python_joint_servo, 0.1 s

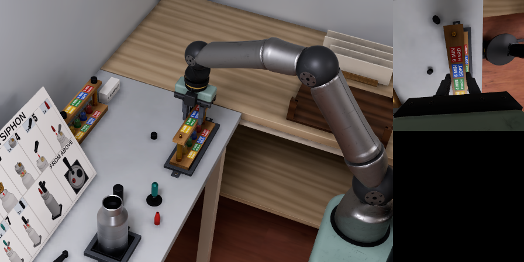R joints -9 29 -23 91 13 63 73, 578 -76 110, 0 0 -100, -100 1 0, 36. Torso joints 482. Camera 126 1301 1354, 23 -71 -67, -93 -37 8
arm.servo_j([-0.157, 0.509, -0.409, 1.586, 0.219, 1.092, 1.276])
arm.gripper.move(0.036)
torso.move(0.482)

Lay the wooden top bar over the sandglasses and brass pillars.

arm.gripper.move(0.051)
